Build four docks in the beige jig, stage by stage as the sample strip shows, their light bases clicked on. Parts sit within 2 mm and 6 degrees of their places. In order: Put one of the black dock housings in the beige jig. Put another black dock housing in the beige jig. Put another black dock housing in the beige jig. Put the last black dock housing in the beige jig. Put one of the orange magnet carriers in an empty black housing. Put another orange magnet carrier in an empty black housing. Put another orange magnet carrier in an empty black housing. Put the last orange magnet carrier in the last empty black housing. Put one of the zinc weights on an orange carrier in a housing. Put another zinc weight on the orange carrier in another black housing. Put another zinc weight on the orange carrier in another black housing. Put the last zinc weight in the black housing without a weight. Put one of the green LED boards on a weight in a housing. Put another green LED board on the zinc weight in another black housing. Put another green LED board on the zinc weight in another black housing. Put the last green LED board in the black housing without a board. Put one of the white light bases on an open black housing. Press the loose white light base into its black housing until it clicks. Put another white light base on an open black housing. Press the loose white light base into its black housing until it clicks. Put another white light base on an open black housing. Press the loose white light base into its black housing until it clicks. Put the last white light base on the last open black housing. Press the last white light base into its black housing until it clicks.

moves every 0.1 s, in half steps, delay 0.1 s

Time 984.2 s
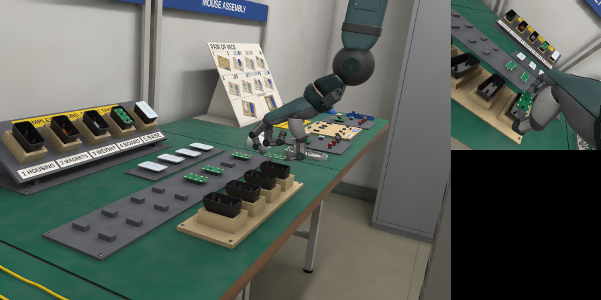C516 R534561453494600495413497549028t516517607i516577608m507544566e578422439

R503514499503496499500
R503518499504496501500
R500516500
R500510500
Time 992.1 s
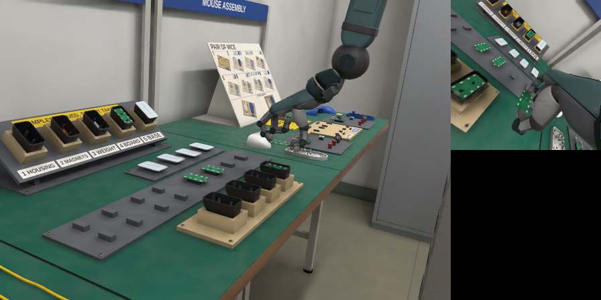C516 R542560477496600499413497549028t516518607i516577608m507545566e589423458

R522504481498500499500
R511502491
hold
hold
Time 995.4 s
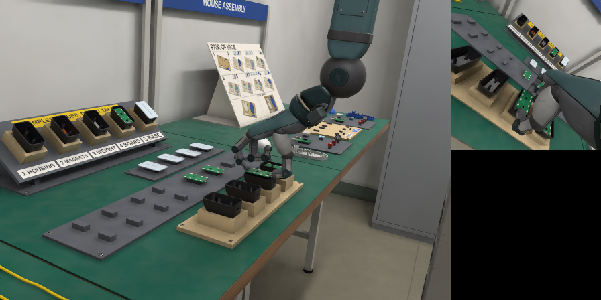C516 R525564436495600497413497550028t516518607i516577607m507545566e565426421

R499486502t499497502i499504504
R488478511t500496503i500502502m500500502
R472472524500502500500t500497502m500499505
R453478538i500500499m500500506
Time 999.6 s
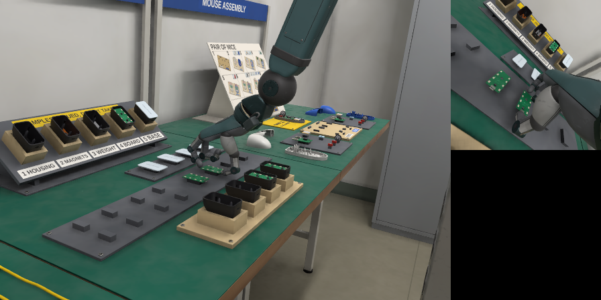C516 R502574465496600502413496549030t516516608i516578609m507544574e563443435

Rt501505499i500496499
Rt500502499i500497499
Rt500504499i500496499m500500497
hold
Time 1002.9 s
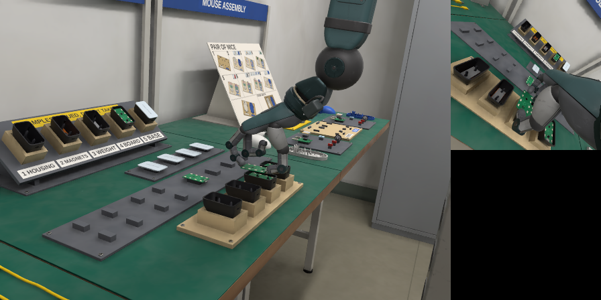C516 R520561428497600499413498549028t516518607i516577608m507544566e564422414

B530500500
B513500500
hold
hold
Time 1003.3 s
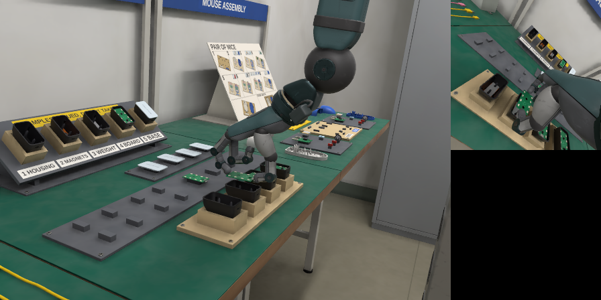C516 R515561419497600499413498549028t516518607i516577608m507544566e558422402

hold
hold
hold
hold
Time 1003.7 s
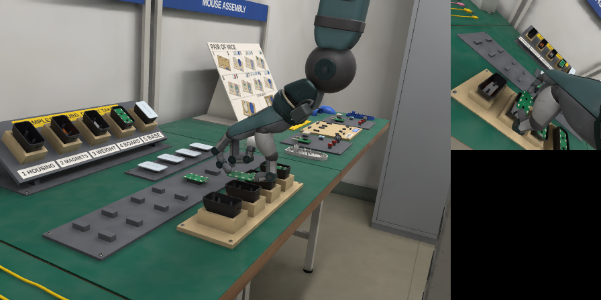C516 R515561419497600499413498549028t516518607i516577608m507544566e558422403

hold
hold
R502510501502500501500
R503518499503498502500
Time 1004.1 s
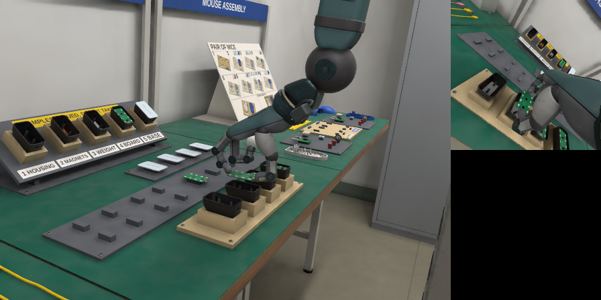C516 R516561420496600499413497548028t516518607i516577608m507544566e558422403

R503518499
R501514498
R500508500
hold
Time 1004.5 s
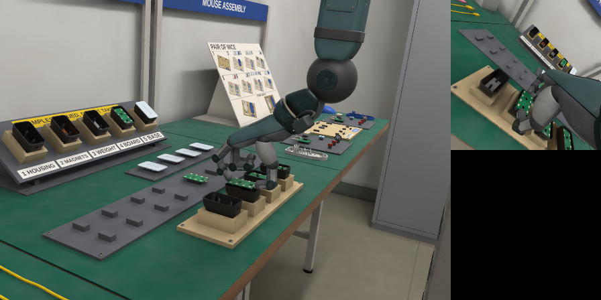C516 R516564420496600500412496548028t516518607i516577608m507544566e556425404

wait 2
Rt499501499i500498499
Rt500499500i500499500
Rt500498500i500502500
Rt500498501
R499494502t500498501i500503501
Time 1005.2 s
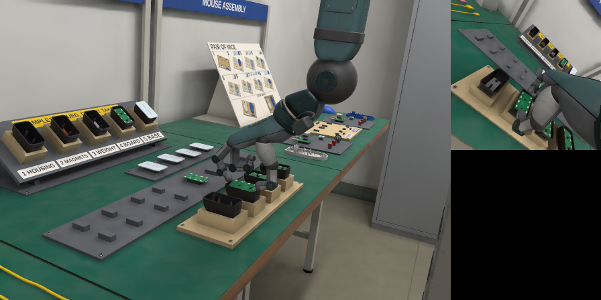C516 R516565420496600500412496548029t516517607i516578608m507544566e556426404

R498486503t499497503i499503503
R489478509i499502502m500500502
R471472522500502500500m500500505
R452478536m500500506
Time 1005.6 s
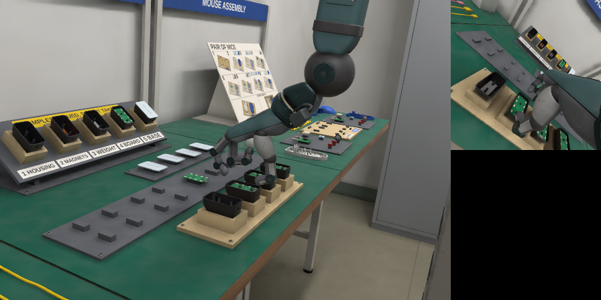C516 R514561421496600500412496548033t515514609i515581611m507544567e557424404

R436492549502502501500i500499500m500500505
R428508558m500500504
R427520560501502498500
R434528552
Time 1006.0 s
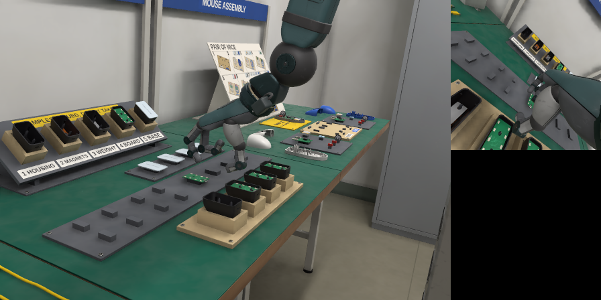C516 R500561432496600501413496549033t515513610i515580611m507544573e557426405

R447532544503500499500
R463530531
R478522519
R488512511
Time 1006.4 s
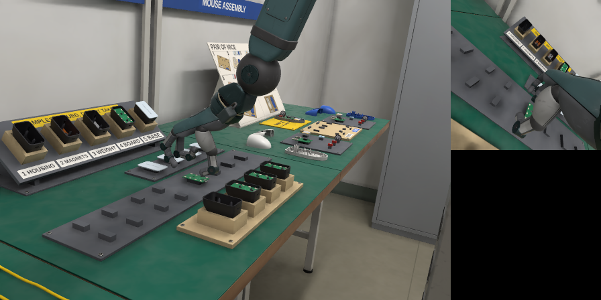C516 R490567440497600501413497549033t515513610i515580611m507544574e552435409

hold
R500502500
hold
hold
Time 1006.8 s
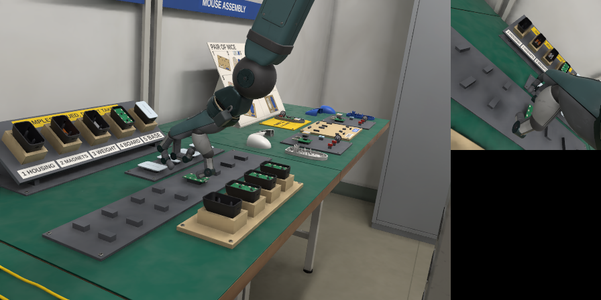C516 R489568441497600502413496549033t515513610i515580611m507544574e551438410

B496500500
B485500500
B473500500
B471500500
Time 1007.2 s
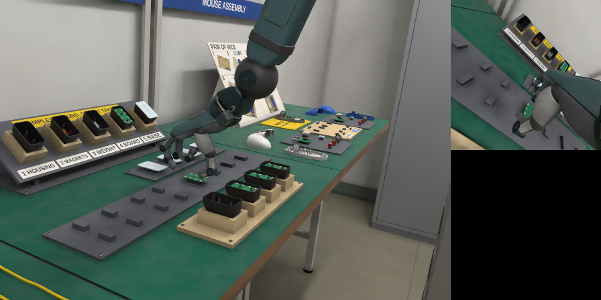C516 R491568444497600502413496549033t515513610i515580611m507544574e553438412

B482500500
hold
hold
hold
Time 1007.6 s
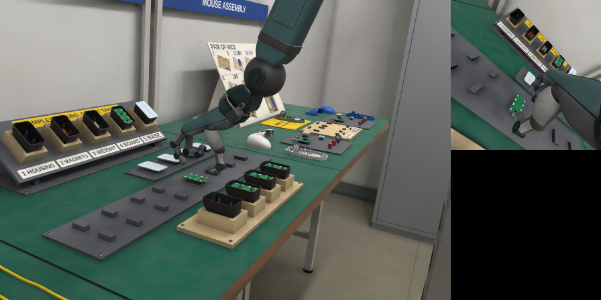C516 R494568450496600502413496549033t515513610i515580611m507544574e556438419

hold
hold
hold
R500508500
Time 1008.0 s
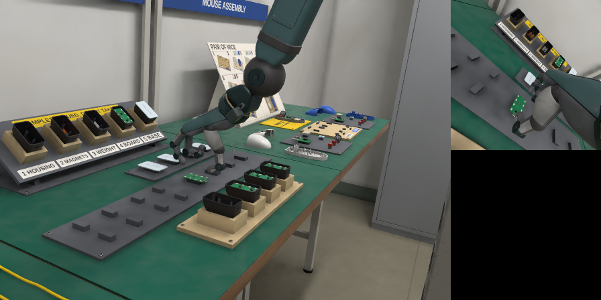C516 R494568450496600502413496549033t515513610i515580611m507544574e556438419

R502518501
R500524500
R500524500
R500520500
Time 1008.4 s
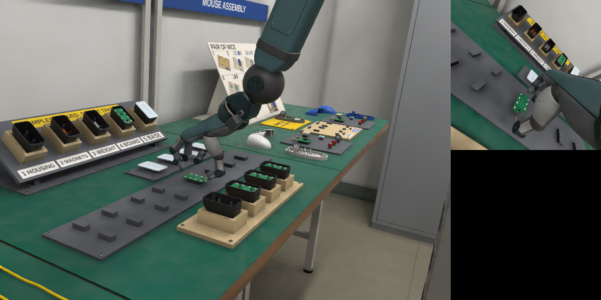C516 R494572450497600502413496549033t515513610i515580611m507544574e555440420

R500512500
hold
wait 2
Rt501504497i501495497
hold
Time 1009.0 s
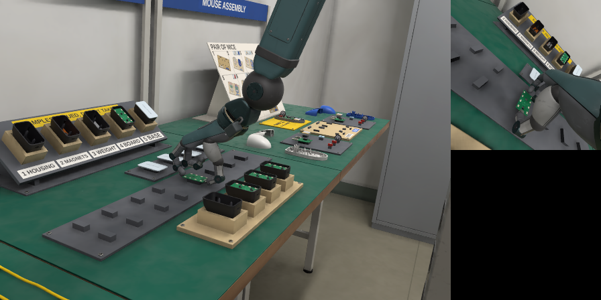C516 R494574450496600502413496549033t515513610i515580611m507544574e554443420

Rt501504497
Rt501504498
Rt500500501i500497499
Rt500501501i501496499m500500497
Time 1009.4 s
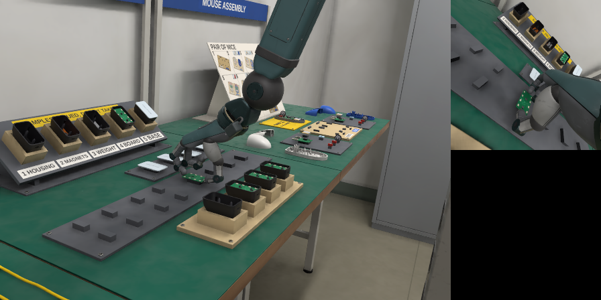C516 R494574450496600502413496549028t516517607i516577608m507544574e554443420

Ri501495499
Rt500503499i501495499m500500497
R500498500m500500497
hold
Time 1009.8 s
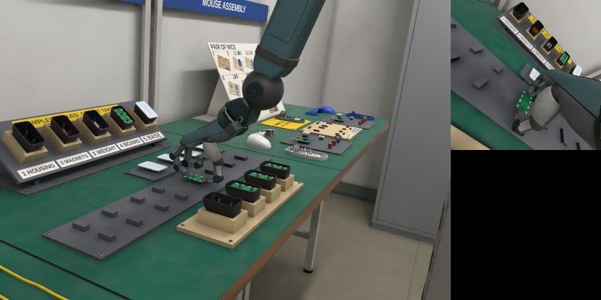C516 R494574450496600502413496549028t516516608i516575608m507544571e555443420

R500496500m500500497
R500496500
R500490500m500500497
R503482499
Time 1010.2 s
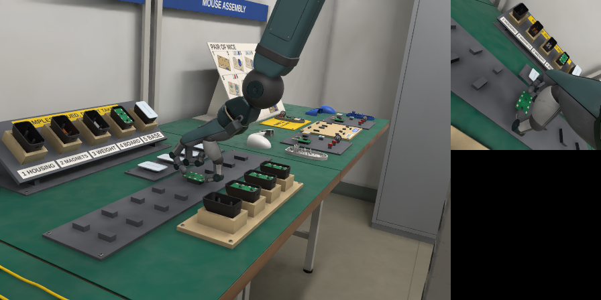C516 R494573450496600502413496549028t516516608i517575608m507544568e555442420

R510470492
R518458483
R535454468498500499500
R555458453497500501500
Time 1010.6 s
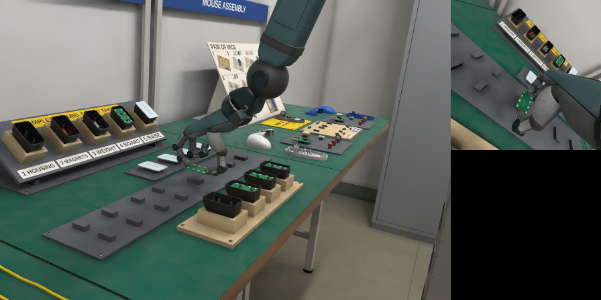C516 R496567448496600502413496549028t516516608i517575608m507544566e557436419

R566468443497500501500
R571480437496500499500
R567490439
R559498448497498498500
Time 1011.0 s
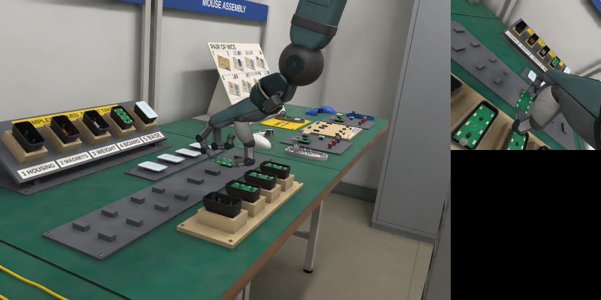C516 R509560437496600500413496549028t516516608i517575608m507544566e562425414

R543504461497500498500
R527506474
R514504486498500499500
R507502493
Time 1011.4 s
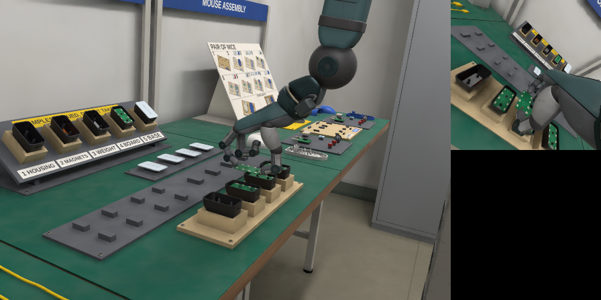C516 R519560428496600498413498549028t516516608i517575608m507544566e563422411

hold
hold
hold
B504500500
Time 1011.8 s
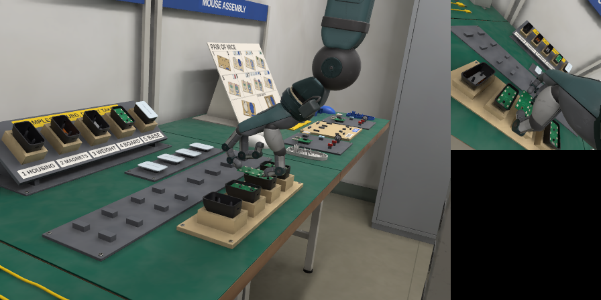C516 R520561427497600497413498549028t516516608i517575608m507544566e563422411

B517500500
B533500500
B545500500
B550500501
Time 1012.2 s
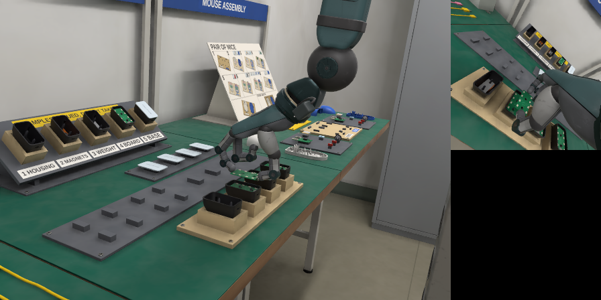C516 R515561419497600497413498549028t516516608i517575608m507544566e559422405

B547500501
B536500500
B520500500
hold
